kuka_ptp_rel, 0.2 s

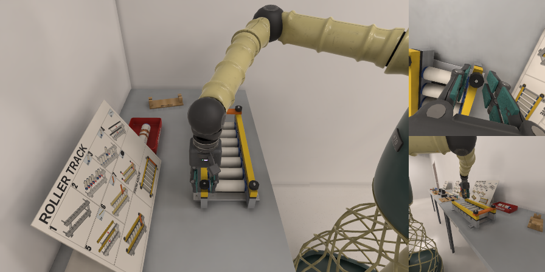R joints 92 17 79 106 -91 -79 -21, 627 131 107, 1 0 -100, 94 35 1, 37. Torso joints 686. Base. Camera 466 578 665, 26 -73 -63, -93 -36 2

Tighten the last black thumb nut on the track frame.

PTP_REL {A1 -0.88, A2 -0.15, A3 -0.26, A4 0.02, A5 -1.30, A6 0.08, A7 -21.85}
SET_torso({t1 10.6})
